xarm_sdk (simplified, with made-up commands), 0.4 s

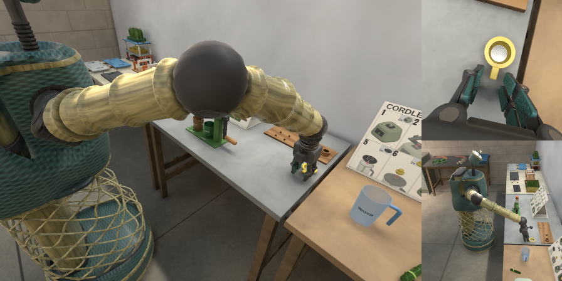R 778 -612 29, 23 1 -97, 5 -100 0, 42. Base. Camera 116 -908 586, 48 67 -56, 83 -56 3
arm.set_servo_cartesian([777.7, -611.5, 29.0, -179.9, -13.5, 2.9])
arm.set_gripper_position(316)
base.move(0.0, 0.0, 0.0)

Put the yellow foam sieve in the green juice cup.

arm.set_servo_cartesian([777.7, -610.5, 20.7, -179.8, -13.6, 2.9])
arm.set_gripper_position(51)
